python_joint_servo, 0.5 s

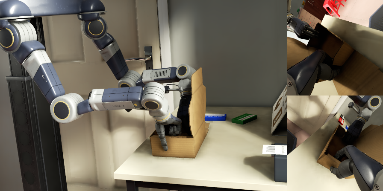R joints -7 39 -6 54 43 -90 -88, 514 -6 41, 4 5 -100, -19 98 4, 8, tips 16 33 124, 23 56 124, 6 57 123, -10 43 53, -22 42 51. L joints 47 31 -52 77 51 -81 -90, 503 217 22, 26 16 -95, -5 99 15, 0, tips 18 -40 124, 21 -55 127, 3 -50 122, -10 -41 66, -22 -39 60. Torso joints 588. Base. Camera 1124 -1116 498, -52 83 -21, 85 51 -7
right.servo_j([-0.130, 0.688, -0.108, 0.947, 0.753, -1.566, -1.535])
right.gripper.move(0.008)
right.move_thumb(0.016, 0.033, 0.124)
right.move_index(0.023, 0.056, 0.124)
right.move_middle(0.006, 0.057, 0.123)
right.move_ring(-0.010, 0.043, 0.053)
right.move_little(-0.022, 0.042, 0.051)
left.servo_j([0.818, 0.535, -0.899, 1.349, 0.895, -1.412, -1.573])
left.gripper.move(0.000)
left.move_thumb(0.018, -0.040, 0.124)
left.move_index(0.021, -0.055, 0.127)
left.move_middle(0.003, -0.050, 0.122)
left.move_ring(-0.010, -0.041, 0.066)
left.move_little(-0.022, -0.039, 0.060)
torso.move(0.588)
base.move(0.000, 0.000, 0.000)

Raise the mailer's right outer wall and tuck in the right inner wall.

right.servo_j([-0.152, 0.705, -0.135, 0.890, 0.707, -1.551, -1.501])
right.gripper.move(0.000)
right.move_thumb(0.015, 0.040, 0.122)
right.move_index(0.023, 0.055, 0.124)
right.move_middle(0.006, 0.058, 0.124)
right.move_ring(-0.010, 0.043, 0.055)
right.move_little(-0.021, 0.042, 0.051)
left.servo_j([0.818, 0.530, -0.898, 1.314, 0.898, -1.398, -1.591])
left.move_thumb(0.018, -0.058, 0.117)
left.move_index(0.022, -0.058, 0.128)
left.move_middle(0.004, -0.042, 0.119)
left.move_ring(-0.010, -0.040, 0.067)
left.move_little(-0.021, -0.039, 0.060)
torso.move(0.586)
